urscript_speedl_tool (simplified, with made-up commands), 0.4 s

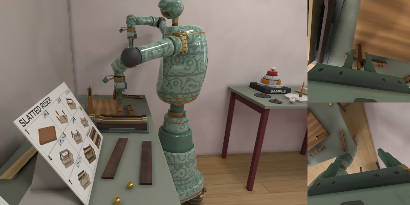R -178 113 1758, 0 100 1, 1 -1 100, 110. L -194 394 1227, 0 100 0, -28 0 96, 27. Base. Camera 485, 1 31 95, 100 -4 0

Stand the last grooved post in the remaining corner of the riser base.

right: speedl(in_tool([0.000, 0.000, 0.000, 0.00, 0.00, 0.00]), a=5)
right: rq_move(0)
left: speedl(in_tool([0.000, -0.001, 0.010, 0.00, 0.00, 0.00]), a=5)
left: rq_move(255)
set_base([0.000, 0.000, 0.000])
